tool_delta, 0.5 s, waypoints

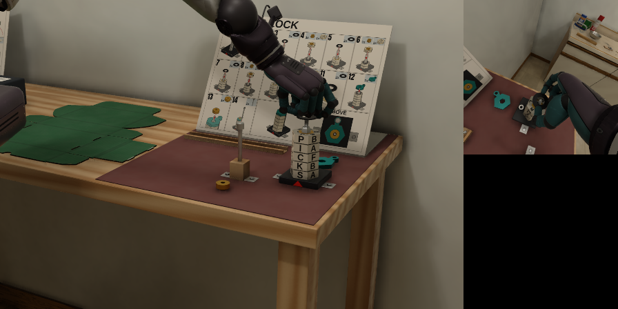R 146 337 1209, 15 95 28, 89 0 -46, 20, tips 17 22 107, 17 69 109, 6 45 63, -10 43 56, -22 42 51. Base. Camera 465, 0 32 95, 100 -1 0

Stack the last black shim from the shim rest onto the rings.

R492500526501499500497t500500500i500499499m500500500r500500500l500500500 B500500500
